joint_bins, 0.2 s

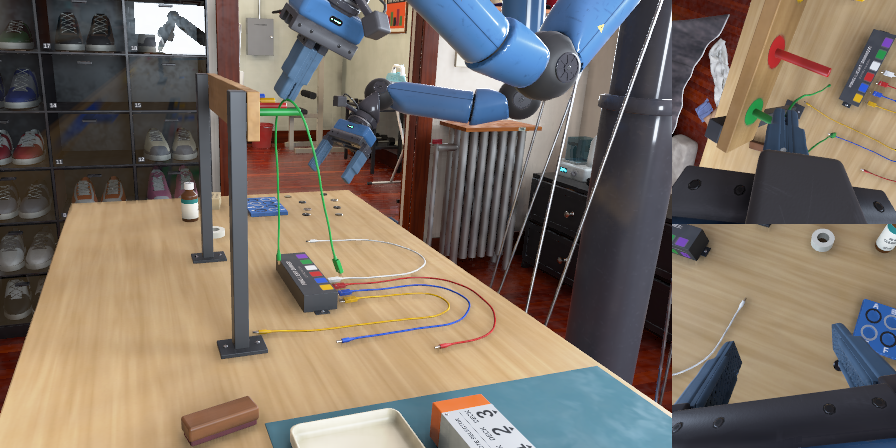R joints 27 -12 108 33 -69 116, 466 -285 131, 61 26 -75, 50 -86 11, 94. L joints 5 34 91 18 -101 -79, 688 207 350, 43 -26 -87, -90 -22 -38, 1. Torso joints 761. Base. Camera 877 984 407, -31 -91 -29, -95 31 3

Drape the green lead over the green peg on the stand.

128 128 128 128 128 128 255 128 134 115 128 133 126 44 128 128 128 128
